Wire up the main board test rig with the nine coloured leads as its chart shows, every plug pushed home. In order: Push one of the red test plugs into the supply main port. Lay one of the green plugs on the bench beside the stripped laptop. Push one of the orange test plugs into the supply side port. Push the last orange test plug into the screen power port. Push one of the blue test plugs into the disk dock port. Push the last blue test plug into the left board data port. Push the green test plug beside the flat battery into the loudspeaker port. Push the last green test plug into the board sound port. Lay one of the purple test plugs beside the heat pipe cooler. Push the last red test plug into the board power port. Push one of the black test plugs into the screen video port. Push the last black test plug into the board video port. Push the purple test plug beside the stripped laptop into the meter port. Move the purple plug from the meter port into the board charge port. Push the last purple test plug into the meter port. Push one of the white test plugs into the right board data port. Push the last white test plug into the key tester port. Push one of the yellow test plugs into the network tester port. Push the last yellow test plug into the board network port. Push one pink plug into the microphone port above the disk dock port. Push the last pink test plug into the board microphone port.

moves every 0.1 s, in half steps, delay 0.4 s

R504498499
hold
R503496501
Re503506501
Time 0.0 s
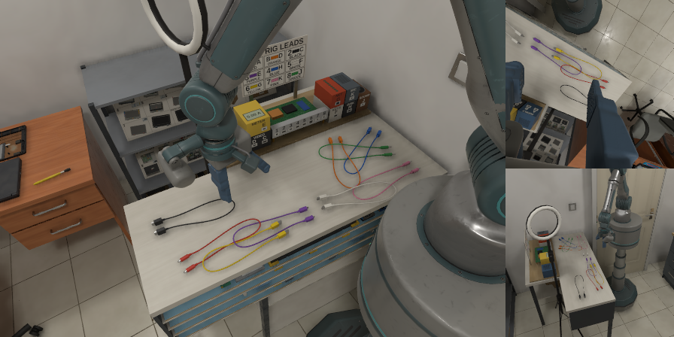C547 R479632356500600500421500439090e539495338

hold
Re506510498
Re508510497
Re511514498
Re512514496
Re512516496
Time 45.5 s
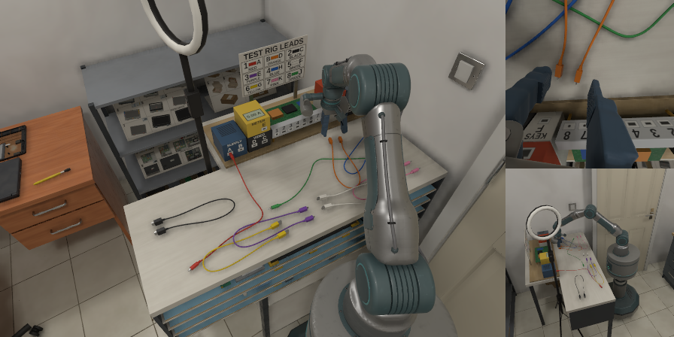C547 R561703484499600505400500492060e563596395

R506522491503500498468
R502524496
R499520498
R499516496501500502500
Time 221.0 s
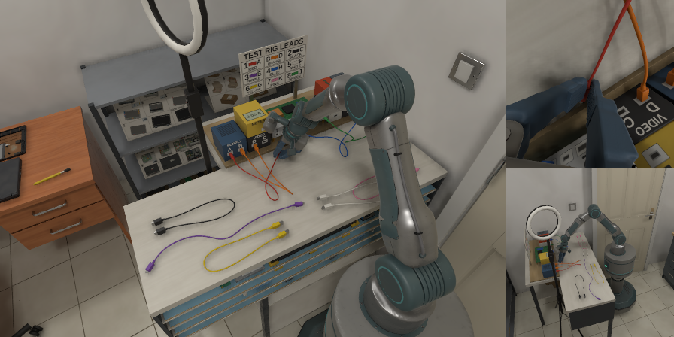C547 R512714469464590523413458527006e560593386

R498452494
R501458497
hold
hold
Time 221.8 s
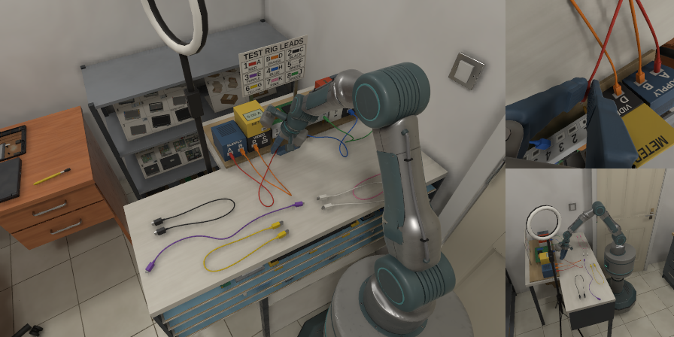C547 R510702463464590523413458527006e561587376

R527464501496448481500
R530468498497440478500
R532480500499436477500
R531494503501438477500
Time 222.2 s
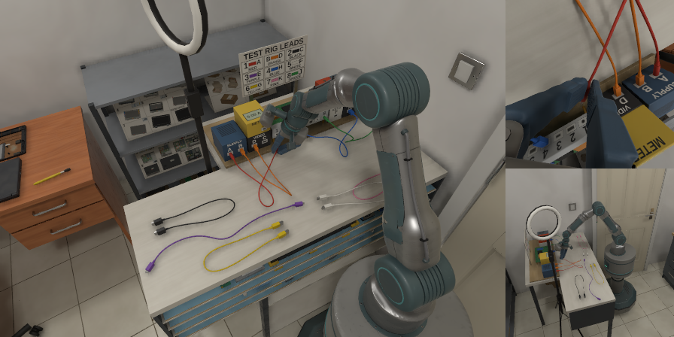C547 R512699463466592518408463516006e562587377

R519514521502448482500
R505526535503460486500
R494530541502478492500
R488522532
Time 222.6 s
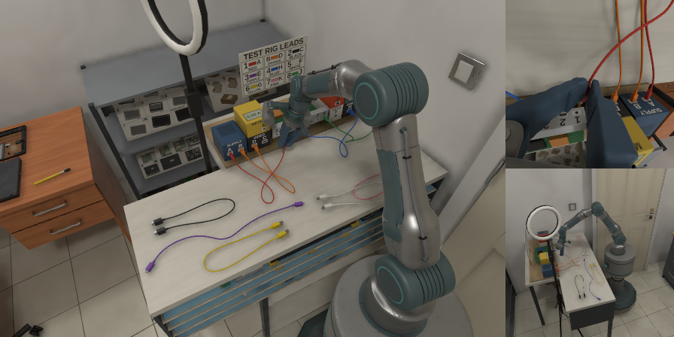C547 R518696463477597504406479473006e562589380

R491510516
hold
R500496500
hold
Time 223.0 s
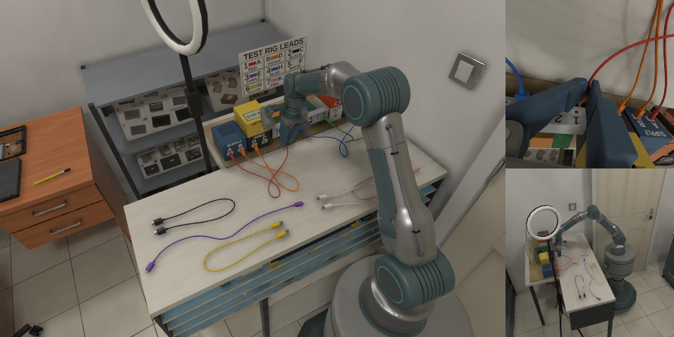C547 R518701471483598501412485456006e558596389

R498498501
R496498508
R495498513
R494498516
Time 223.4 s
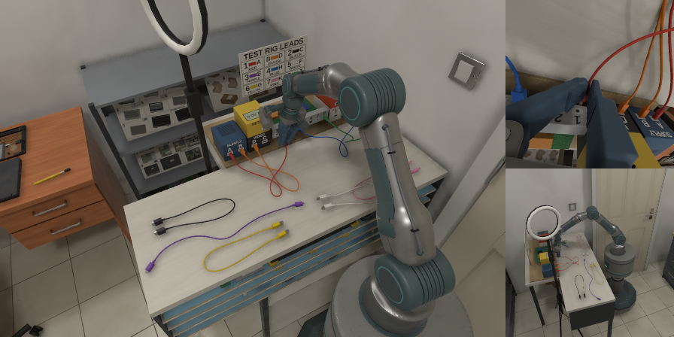C547 R517702472482598502412485456006e558597389

R495498513
R495498511
R496496508
R496498505
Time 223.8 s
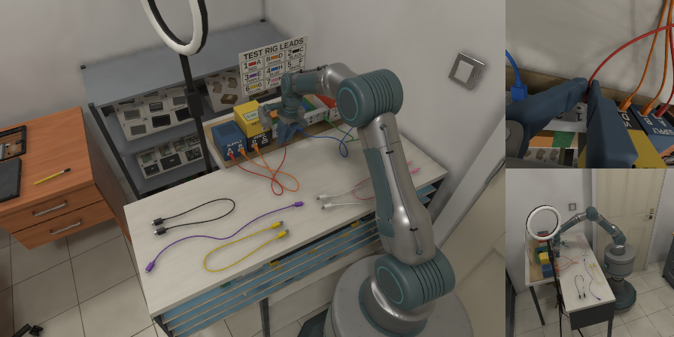C547 R516702475482598502412485456006e557599391

R498498504
R498498504
hold
hold
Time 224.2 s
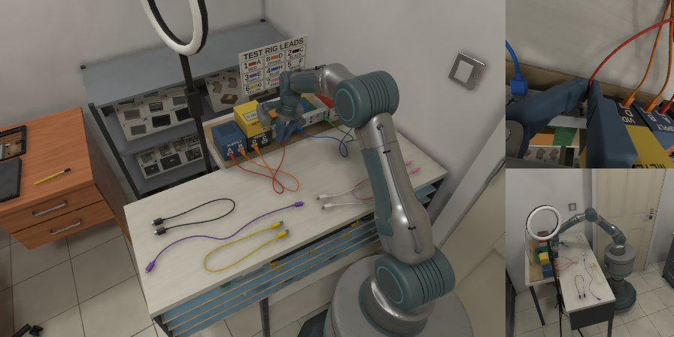C547 R515702477482598502412485456006e557600393

R498496504
R497496507
R496496508
hold
hold
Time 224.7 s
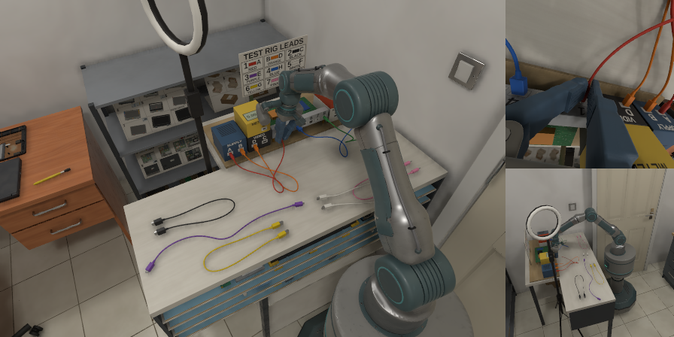C547 R515702477483598501411485456006e557601393

R497496507
hold
R496496508
hold
R496496508
hold
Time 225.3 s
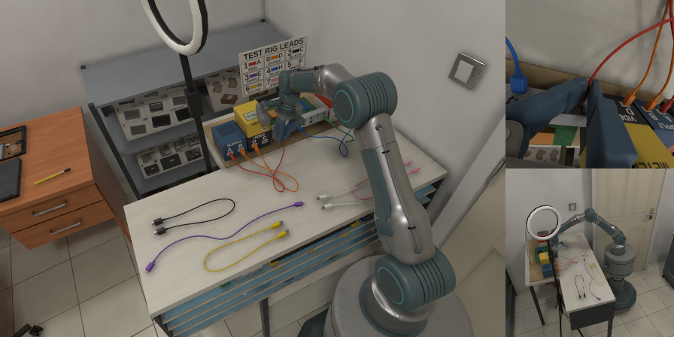C547 R515702477483599501411485456006e556602394

hold
R496496508503500501510
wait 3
R503502491
R504508485501502502500
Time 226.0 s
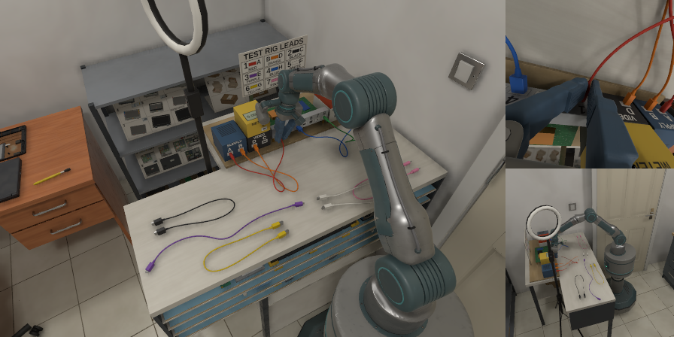C547 R514702479483598501411485456012e556602394

R504510485
hold
hold
R501498497
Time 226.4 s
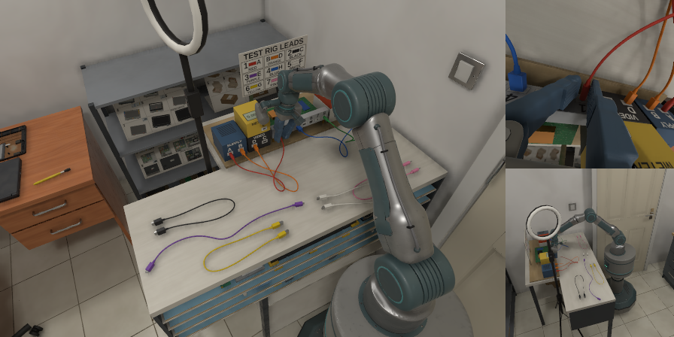C547 R515703478482598502411485457016e556601394

hold
R501498497500500500484
hold
hold
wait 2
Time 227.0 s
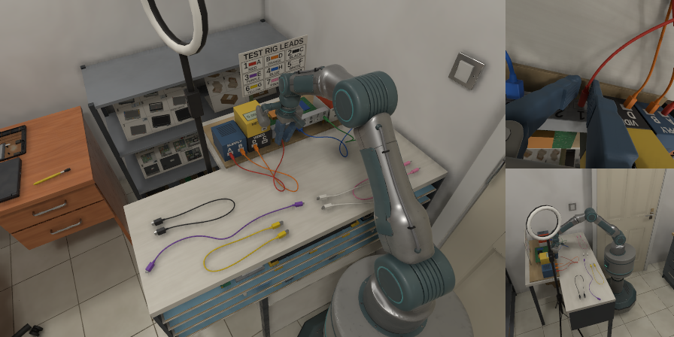C547 R515704477482598502411485457016e557601393

hold
R497496499498502504500
R497496502495502511500
R495496506494502512500
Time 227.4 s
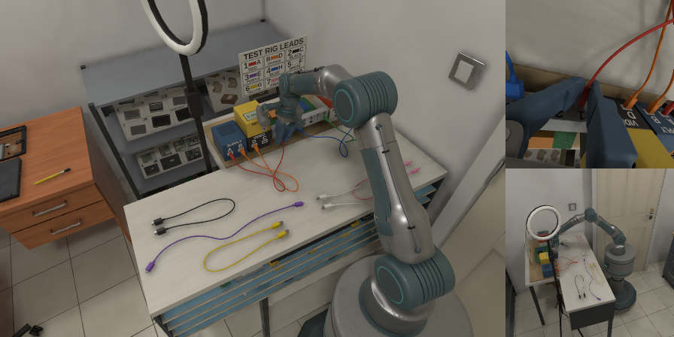C547 R515704477482598502411485457011e557601393

R494496509
R495498511
hold
hold
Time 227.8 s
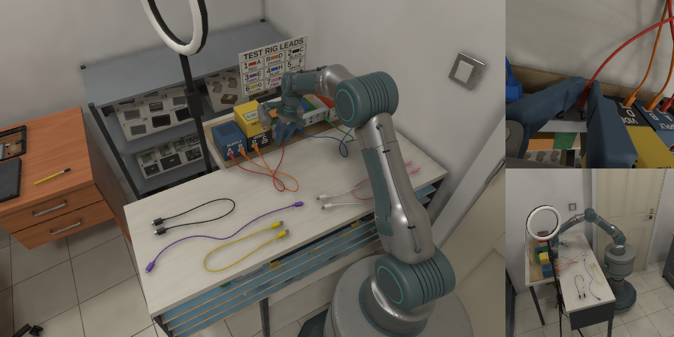C547 R515704477477597499412478459011e558602395

R498498501
R501498497
R501498494
hold
hold
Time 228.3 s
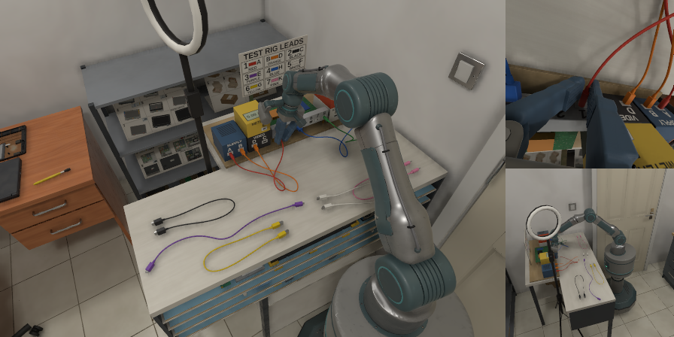C547 R514704477476597498412478459011e558603396

R502498496500500500540
R501498497
hold
hold
hold
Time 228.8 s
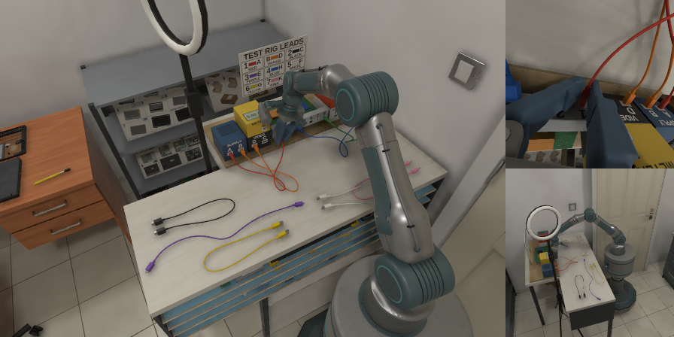C547 R514704477476597499412478459011e558602395

hold
hold
hold
R502496499
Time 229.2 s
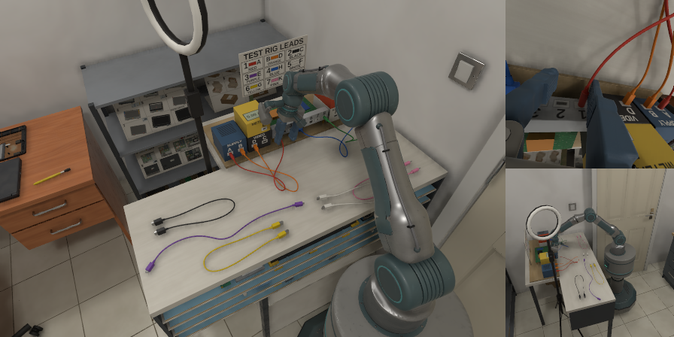C547 R514704477476597499412478459051e558602395

R503486498
R505472497
R508458497
R512452492
R527456462
R537464433
R527476445
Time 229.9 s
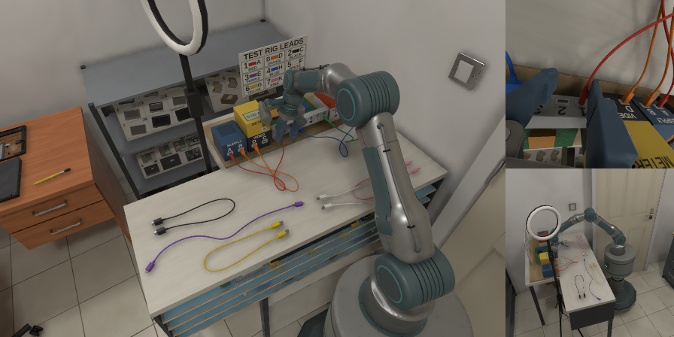C547 R515700477476597499412478459051e559600393

hold
R499502498
hold
R495496493500498500510
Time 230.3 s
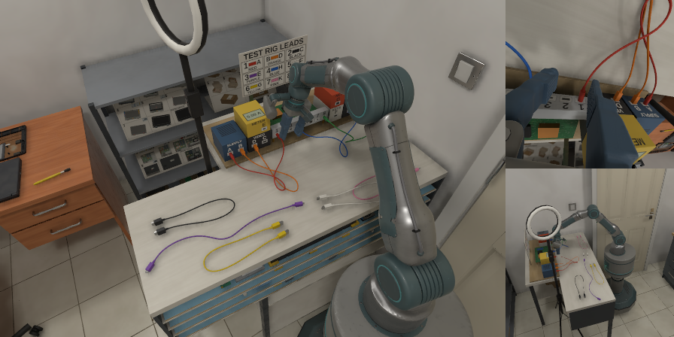C547 R521692468476597499412478459051e563591384

R470494474502486499500
R439492454501474497500
R414492438501466494500
R402490429503460493500
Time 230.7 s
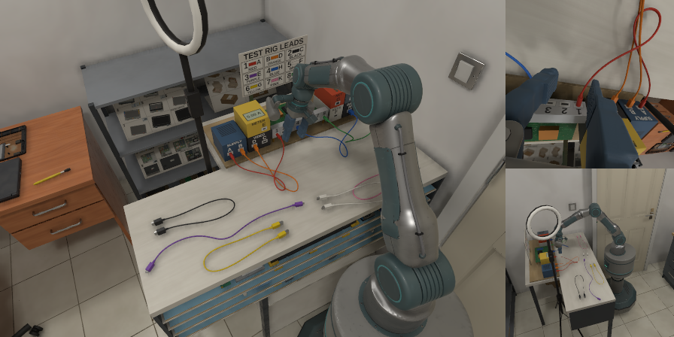C547 R521692468476597499412478459051e563592384

R397490425504458495500
R399490427502458496500
R399490427502458496500
R400490428503458498500
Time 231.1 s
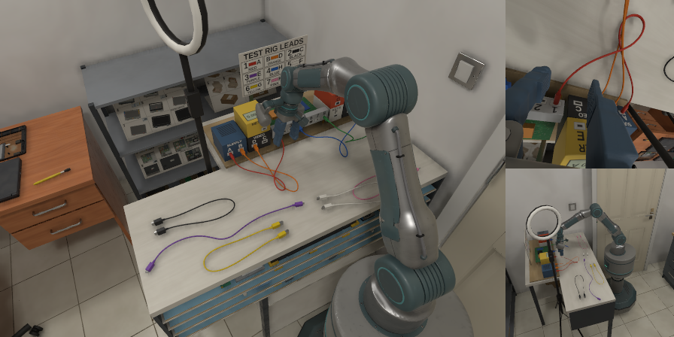C547 R507691458479598495421480442061e555590379

R399492427503458498500
R400494428505458497500
R400500428505458497500
R400508428504458499500
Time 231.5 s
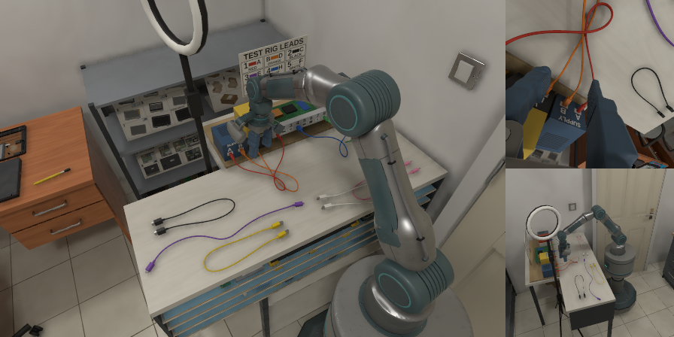C547 R485689442485599493442485420061e545590374

R401516430504458499500
R401520430504458499500
R402522429504458499500
R404524430504460499500
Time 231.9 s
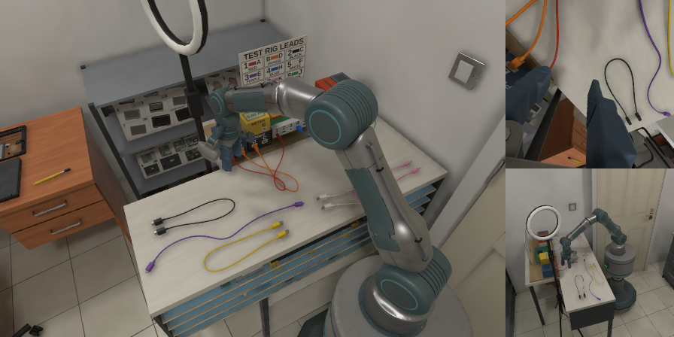C547 R464689427491599493469490405061e534594369

R402522432506460501500
R402522432506460501500
R407520433504462502500
R415520440504464502500
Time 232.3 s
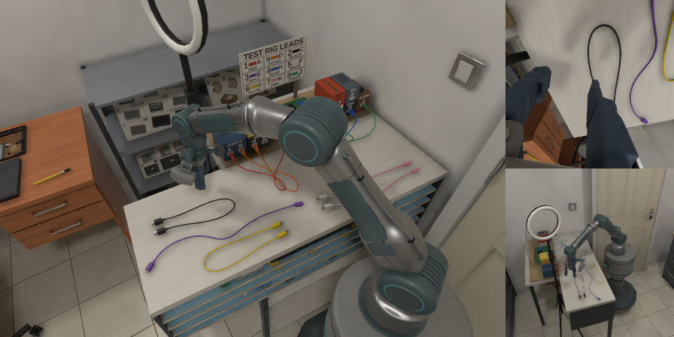C547 R442694411495600494500494400061e520601364

R431514453505470504500
R451510464504478502500
R474502479
R493500493499498503500
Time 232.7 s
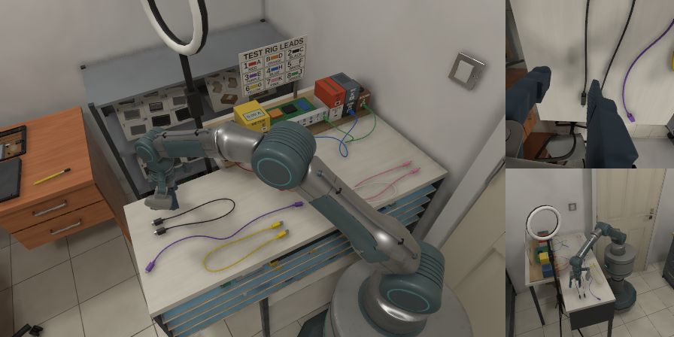C547 R422700397496600496528498404061e507612359

R503496501499500503500
hold
hold
hold
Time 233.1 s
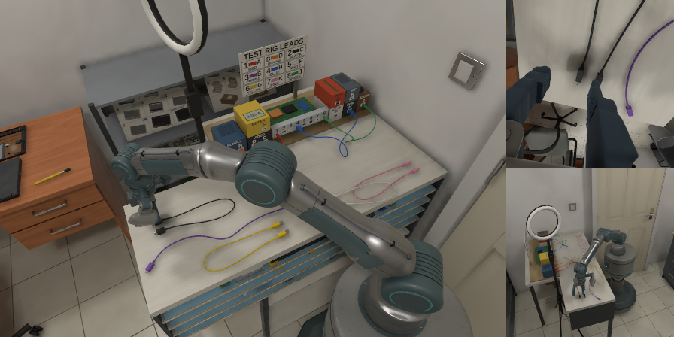C547 R412702390496600498541500409061e502617357

hold
R504496499
hold
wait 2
R518494483
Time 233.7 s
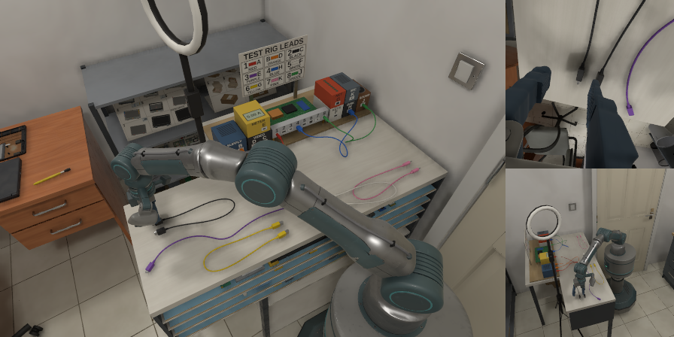C547 R412702390495600498541500409061e502616357

R532492466
R534494462
R526502470
R513504484
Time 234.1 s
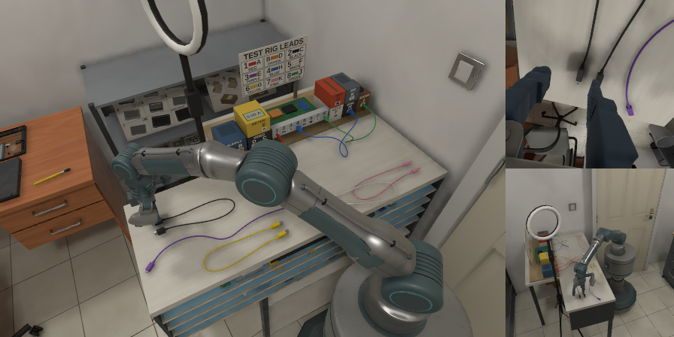C547 R413702390495600498541500409061e503615357

R507500493
hold
hold
R498508521499500503460
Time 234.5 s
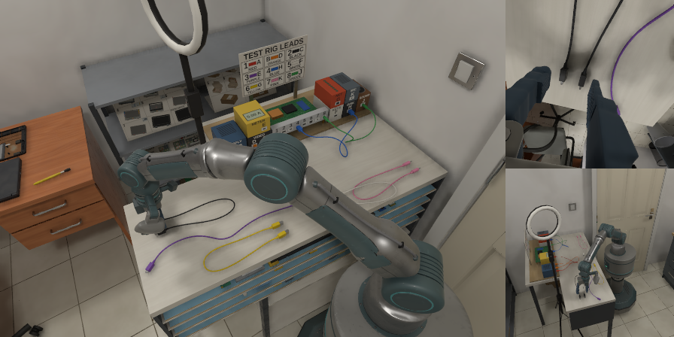C547 R419702383495600498541500409061e507608353

R492520542501500504460
R491524547502500506460
R493520536
R499518520502498503500
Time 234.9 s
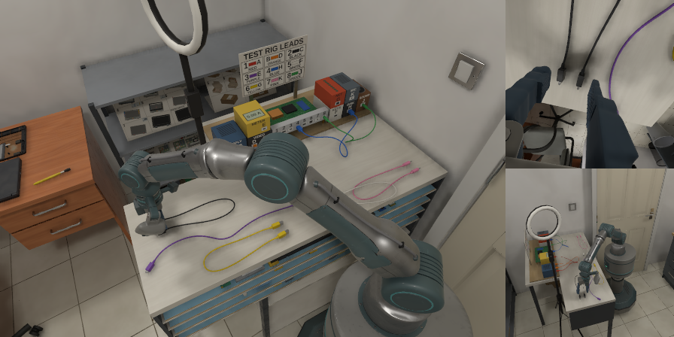C547 R418703385494600498541501409058e507609354

R502522506
R502520499
R502516499
R501516502504500502500
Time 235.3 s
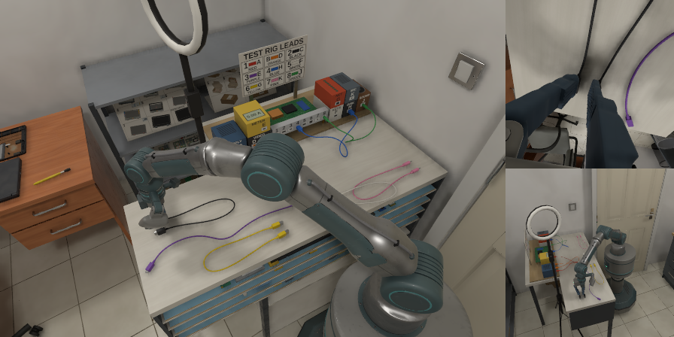C547 R416708393492600499541502409018e505613358

R497508507507500503500
R497506507499500498500
R496506508489500495500
R495508511
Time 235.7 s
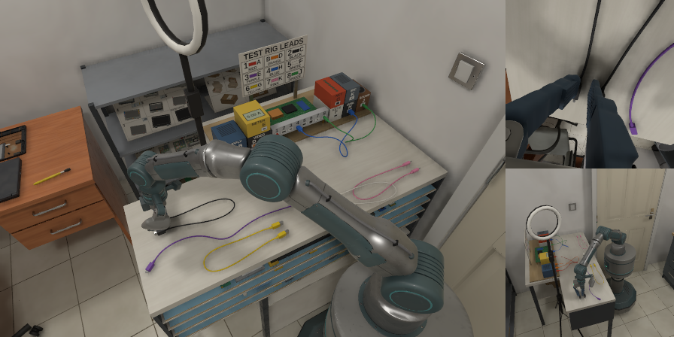C547 R416711394491600500542504409017e505614358

R495510511497500499500
R498512508
R498510508496500498500
R496512512483500492497
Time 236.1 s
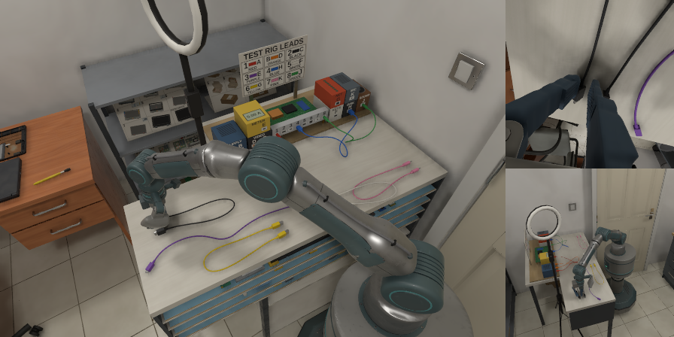C547 R415712396492600498541501409018e503617361

R496512512472500488500
R500510510479502490500
hold
hold
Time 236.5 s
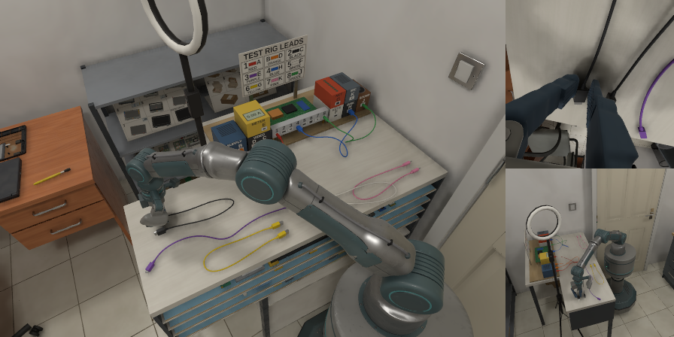C547 R414714398494600493542496409020e501623364

hold
hold
hold
R502508503501498502491
